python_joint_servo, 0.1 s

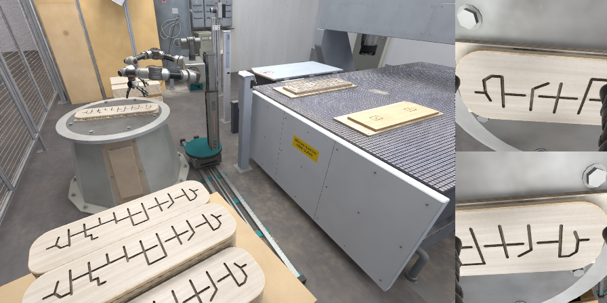R joints 107 28 -108 77 -69 80 43, 606 -124 965, 0 11 -99, -100 -3 0, 126, tips 0 -76 145, 23 103 129, 0 74 147, -23 103 129. L joints 108 35 -109 82 -70 80 44, 596 177 966, 0 -11 -99, 100 3 0, 126, tips 0 75 145, 23 -103 129, 0 -74 147, -23 -102 129. Torso joints 607. Base. Camera 263 2376 1679, -19 -82 -53, -97 23 0
right.servo_j([1.864, 0.491, -1.876, 1.345, -1.205, 1.396, 0.757])
right.gripper.move(0.126)
right.move_thumb(0.000, -0.076, 0.145)
right.move_index(0.023, 0.103, 0.129)
right.move_middle(0.000, 0.074, 0.147)
right.move_ring(-0.023, 0.103, 0.129)
left.servo_j([1.888, 0.615, -1.898, 1.423, -1.215, 1.404, 0.774])
left.gripper.move(0.126)
left.move_thumb(0.000, 0.075, 0.145)
left.move_index(0.023, -0.103, 0.129)
left.move_middle(0.000, -0.074, 0.147)
left.move_ring(-0.023, -0.102, 0.129)
torso.move(0.607)
base.move(0.000, 0.000, 0.000)

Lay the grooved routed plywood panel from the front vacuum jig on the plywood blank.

finish()
